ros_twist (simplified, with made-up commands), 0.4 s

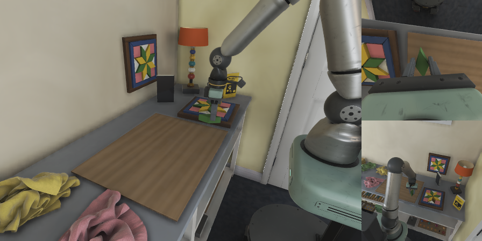R 444 -5 91, 0 0 -100, -21 98 0, 34. Base. Camera 246 719 446, 38 -80 -46, -90 -44 3

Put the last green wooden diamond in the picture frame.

twist: {linear: {x: 0.022, y: -0.240, z: 0.000}, angular: {x: 0.00, y: 0.00, z: 0.22}}
gripper: {position: 0.028}
cmd_vel: {linear: {x: 0.000, y: 0.000}, angular: {z: 0.000}}
